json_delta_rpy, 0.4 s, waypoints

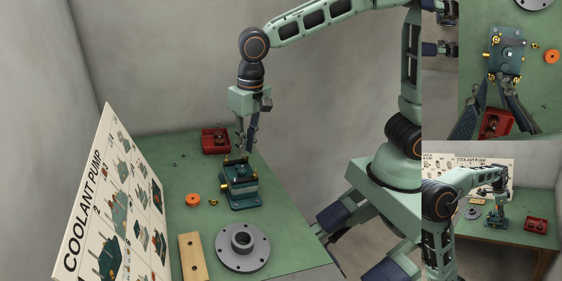R 461 -123 120, 0 0 -100, 93 36 1, 22. Base. Camera 687 426 522, -19 -82 -54, -97 23 -2

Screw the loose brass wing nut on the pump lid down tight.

{"arm": {"position": {"x": -0.2, "y": 0.1, "z": -12.4}, "rotation": {"roll": 0.0, "pitch": 0.0, "yaw": 9.0}, "grip": 0.00}, "base": {"forward": -0.1, "left": 0.0, "turn_left": 0.0}}
